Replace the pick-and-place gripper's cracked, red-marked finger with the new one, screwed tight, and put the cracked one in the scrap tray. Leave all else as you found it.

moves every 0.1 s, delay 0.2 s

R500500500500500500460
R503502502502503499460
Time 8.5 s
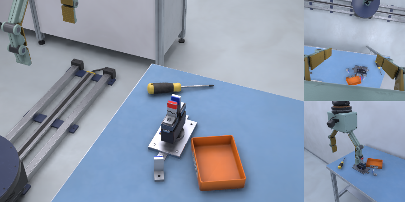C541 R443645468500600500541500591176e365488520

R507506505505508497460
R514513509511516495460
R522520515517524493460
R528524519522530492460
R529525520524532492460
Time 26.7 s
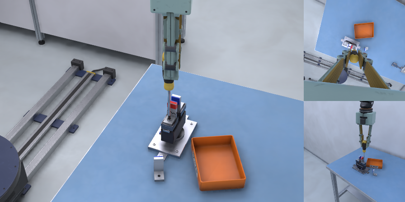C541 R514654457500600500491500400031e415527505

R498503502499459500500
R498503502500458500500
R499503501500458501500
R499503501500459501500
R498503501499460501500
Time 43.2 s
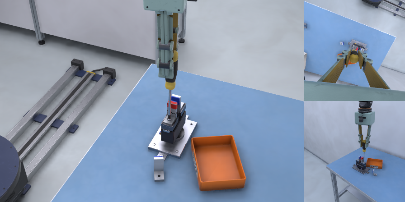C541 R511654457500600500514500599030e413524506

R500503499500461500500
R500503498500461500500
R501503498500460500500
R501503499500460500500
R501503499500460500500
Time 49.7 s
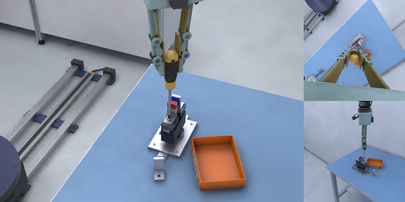C541 R512654458501600500593500536030e414525507

R498503499500460500500
R498503499500460500500
R499503499500460500500
R500503498500460501500
R499503498500460500500
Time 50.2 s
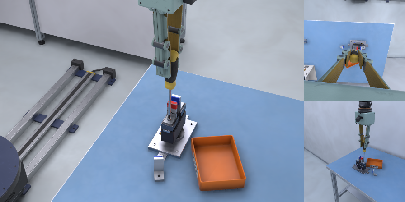C541 R511654458501600500543500590030e413524506

R500503498500461500500
R500503499500461500500
R501503499499460500500
R500503498500460500500
R500503498500460500500
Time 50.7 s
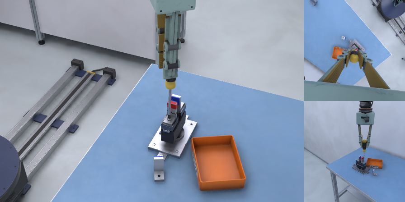C541 R511654457500600500470500595030e413525506

R501503498500460500500
R501503499499460500500
R502503499499459500500
R502503499500459500500
R502503499500464500500
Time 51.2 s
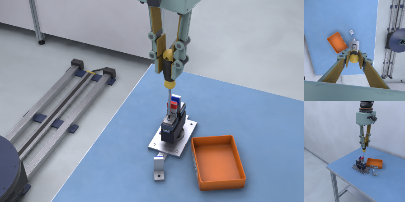C541 R512654456500600500413500549030e414525505

R501503499500479500500
R500503500
hold
hold
R499498500
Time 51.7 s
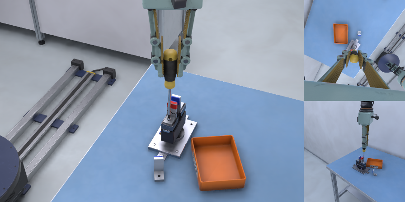C541 R513654456500600500400500502030e415526505

R499495500500503499500
R499494500500517499500
R499497500500533500500
R498500501500539501500
R498500502500539501500
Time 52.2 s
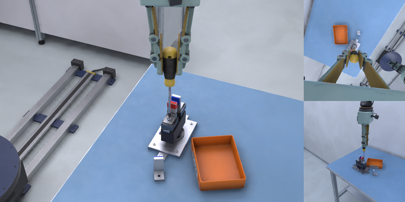C541 R512652456501600500401501513030e413525506

R499500502500539500500
R499500501500539500500
R499499501500539500500
R499499502500539500500
R500500502501538500500
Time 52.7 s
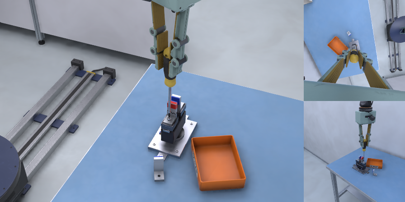C541 R512652456500600499437500578030e413524506

R500500502501539500500
R500500501500539500500
R501500502500539500500
R501499502500539500500
R501500502500539500500
